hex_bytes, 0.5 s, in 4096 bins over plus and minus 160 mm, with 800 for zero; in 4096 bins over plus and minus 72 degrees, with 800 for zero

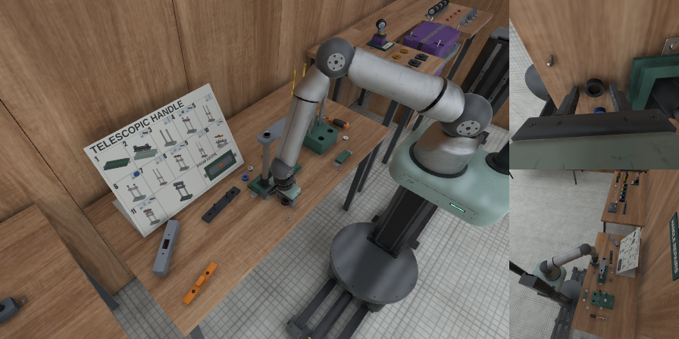R 124 938 695, 15 98 14, -72 0 70, 54. Base. Camera 1633, 0 74 67, 100 0 0

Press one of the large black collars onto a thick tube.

7FE8048037F67F5802D1D800800800
